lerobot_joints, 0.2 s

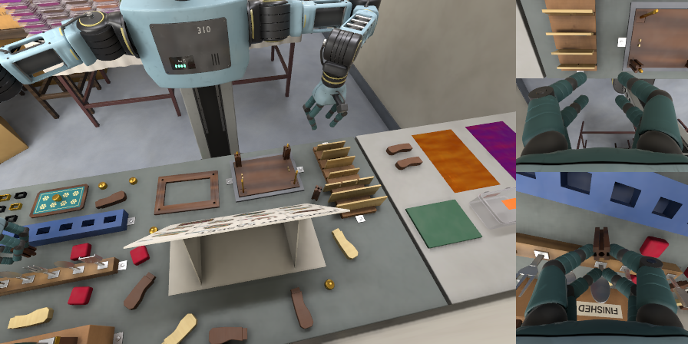R joints 81 72 -90 72 93 -71 -106, 523 -510 86, 19 5 -98, -26 97 0, 15, tips 19 -16 131, 19 15 131, -19 8 128, -19 -8 129. L joints 108 98 -98 138 -85 98 -50, 312 339 180, 0 0 -100, 0 -100 0, 39, tips 19 28 131, 19 -28 131, -19 -28 131, -19 28 131. Torso joints 675. Base. Camera 809 54 691, -56 10 -82, 18 98 -1
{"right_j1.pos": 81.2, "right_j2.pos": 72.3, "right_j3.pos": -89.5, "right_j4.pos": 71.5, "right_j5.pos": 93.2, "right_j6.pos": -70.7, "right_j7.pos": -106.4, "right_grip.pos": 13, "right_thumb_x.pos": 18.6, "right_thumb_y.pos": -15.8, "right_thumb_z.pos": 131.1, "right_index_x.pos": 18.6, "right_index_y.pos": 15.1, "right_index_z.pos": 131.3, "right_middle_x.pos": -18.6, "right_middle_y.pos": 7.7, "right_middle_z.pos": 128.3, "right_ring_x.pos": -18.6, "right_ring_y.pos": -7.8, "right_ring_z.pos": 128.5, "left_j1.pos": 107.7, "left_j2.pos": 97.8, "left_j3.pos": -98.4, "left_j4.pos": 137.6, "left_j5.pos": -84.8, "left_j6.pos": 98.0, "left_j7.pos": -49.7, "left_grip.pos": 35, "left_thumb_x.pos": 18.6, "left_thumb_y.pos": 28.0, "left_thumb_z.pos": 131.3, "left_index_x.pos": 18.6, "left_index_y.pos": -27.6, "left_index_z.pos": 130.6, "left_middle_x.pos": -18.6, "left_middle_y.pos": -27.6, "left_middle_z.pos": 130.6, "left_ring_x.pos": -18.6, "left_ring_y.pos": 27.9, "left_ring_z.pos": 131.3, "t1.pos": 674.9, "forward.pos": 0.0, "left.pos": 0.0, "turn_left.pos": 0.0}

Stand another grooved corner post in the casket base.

{"right_j1.pos": 81.3, "right_j2.pos": 72.3, "right_j3.pos": -89.5, "right_j4.pos": 71.4, "right_j5.pos": 93.3, "right_j6.pos": -70.8, "right_j7.pos": -106.5, "right_grip.pos": 0, "right_thumb_x.pos": 18.6, "right_thumb_y.pos": -10.0, "right_thumb_z.pos": 129.5, "right_index_x.pos": 18.6, "right_index_y.pos": 6.6, "right_index_z.pos": 128.2, "right_middle_x.pos": -18.6, "right_middle_y.pos": 8.6, "right_middle_z.pos": 128.8, "right_ring_x.pos": -18.6, "right_ring_y.pos": -9.2, "right_ring_z.pos": 129.0, "left_j1.pos": 107.7, "left_j2.pos": 97.9, "left_j3.pos": -98.4, "left_j4.pos": 137.6, "left_j5.pos": -84.8, "left_j6.pos": 98.0, "left_j7.pos": -49.7, "left_grip.pos": 35, "left_thumb_x.pos": 18.6, "left_thumb_y.pos": 28.5, "left_thumb_z.pos": 131.1, "left_index_x.pos": 18.6, "left_index_y.pos": -28.0, "left_index_z.pos": 130.6, "left_middle_x.pos": -18.6, "left_middle_y.pos": -28.0, "left_middle_z.pos": 130.6, "left_ring_x.pos": -18.6, "left_ring_y.pos": 27.8, "left_ring_z.pos": 130.6, "t1.pos": 674.9, "forward.pos": 0.0, "left.pos": 0.0, "turn_left.pos": 0.0}
